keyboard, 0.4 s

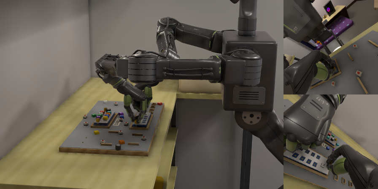R 0 528 1770, 1 100 -1, -98 1 21, 3, tips 14 38 124, 23 50 123, 4 62 126, -10 41 56, -22 42 51. L -24 526 1643, 1 100 0, -100 1 8, 0, tips 13 -40 123, 26 -58 126, 6 -46 122, -10 -43 56, -22 -41 51. Base. Camera 581, 0 26 97, 100 0 0

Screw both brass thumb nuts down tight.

R> d1 q26 z21 thumb 1 -8 1 index 0 14 2 middle 2 2 0 ring 0 -1 6 little 0 -2 5 L> thumb 1 -1 0 index 0 1 0
